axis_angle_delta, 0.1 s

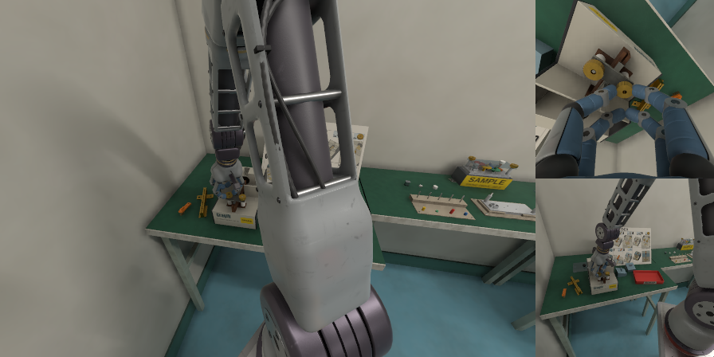R 729 -209 930, 28 -10 -96, 35 94 0, 18, tips 19 -17 147, 18 17 147, -18 8 143, -18 -6 143. Base. Head -50 37. Camera 270 123 1388, 51 -62 -60, -77 -64 0

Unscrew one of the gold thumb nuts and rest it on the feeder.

position: 0.1 0.3 0.0; rotation: 0.00 0.00 1.00 15.0; gripper: 0.3; thumb: 0.0 1.0 -0.4; index: 0.0 -1.4 -0.5; middle: 0.0 -0.1 0.0; ring: 0.0 0.2 -0.1
base: 0.0 0.0 0.0
